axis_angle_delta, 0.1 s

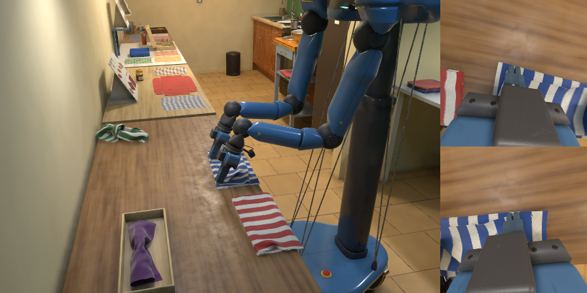R 560 -106 824, 41 1 -91, 4 -100 0, 2. L 570 104 824, 41 1 -91, 3 -100 0, 2. Base. Camera 806 1322 1540, -17 -89 -42, -98 20 -2

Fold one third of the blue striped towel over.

right position: 0.1 -0.5 0.0; rotation: 0.96 -0.02 -0.29 0.1; gripper: 4.2
left position: 0.1 0.3 0.0; rotation: 0.91 -0.41 -0.12 0.1; gripper: 2.6
base: 0.0 0.0 0.0
